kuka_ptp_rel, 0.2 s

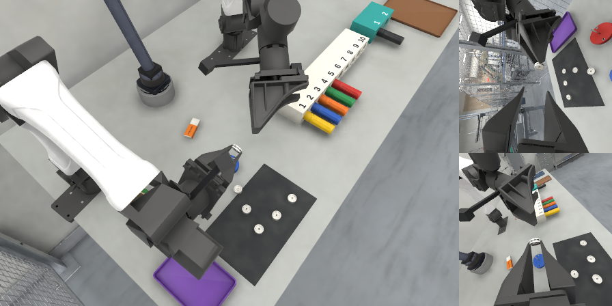R joints -2 10 114 64 22 95, 358 -137 1031, -2 93 -37, 97 -7 -23, 19. L joints 42 0 122 -9 81 85, 364 -70 1048, 57 -73 -38, -22 31 -92, 41. Camera 522 -374 1492, -31 43 -85, 82 57 -1

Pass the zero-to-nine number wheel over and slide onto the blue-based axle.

R: PTP_REL {A1 0.36, A2 1.69, A3 -2.12, A4 1.84, A5 1.23, A6 -4.33}
R: GRIP(15.4)
L: PTP_REL {A1 -2.98, A2 -3.06, A3 -2.40, A4 9.19, A5 -1.28, A6 -2.02}
